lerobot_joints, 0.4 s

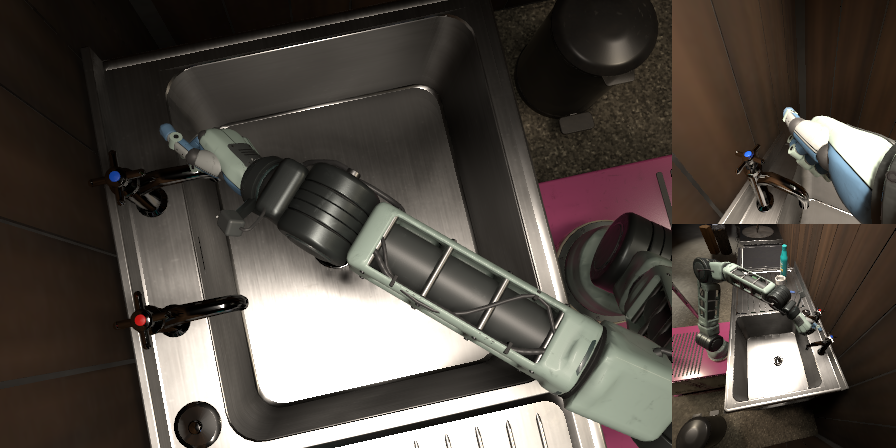R joints 128 -28 86 95 30 29 58, 899 -289 1132, 73 3 -68, 7 -100 3, 0, tips 45 84 65, 19 41 51, 5 41 52, -10 39 50, -24 38 48. Camera 763 -84 1959, -3 -13 -99, -98 21 0
{"j1.pos": 127.7, "j2.pos": -28.4, "j3.pos": 86.5, "j4.pos": 94.8, "j5.pos": 29.6, "j6.pos": 29.3, "j7.pos": 57.9, "grip.pos": 0, "thumb_x.pos": 45.2, "thumb_y.pos": 83.9, "thumb_z.pos": 65.2, "index_x.pos": 19.2, "index_y.pos": 41.3, "index_z.pos": 51.2, "middle_x.pos": 4.6, "middle_y.pos": 40.8, "middle_z.pos": 51.5, "ring_x.pos": -10.2, "ring_y.pos": 39.3, "ring_z.pos": 50.2, "little_x.pos": -24.3, "little_y.pos": 38.5, "little_z.pos": 47.8}

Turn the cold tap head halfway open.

{"j1.pos": 134.2, "j2.pos": -34.6, "j3.pos": 89.8, "j4.pos": 90.7, "j5.pos": 30.0, "j6.pos": 33.6, "j7.pos": 61.0, "grip.pos": 0, "thumb_x.pos": 46.0, "thumb_y.pos": 83.8, "thumb_z.pos": 65.0, "index_x.pos": 19.2, "index_y.pos": 42.2, "index_z.pos": 48.0, "middle_x.pos": 4.7, "middle_y.pos": 41.6, "middle_z.pos": 48.2, "ring_x.pos": -10.2, "ring_y.pos": 40.0, "ring_z.pos": 47.5, "little_x.pos": -24.3, "little_y.pos": 38.5, "little_z.pos": 46.8}
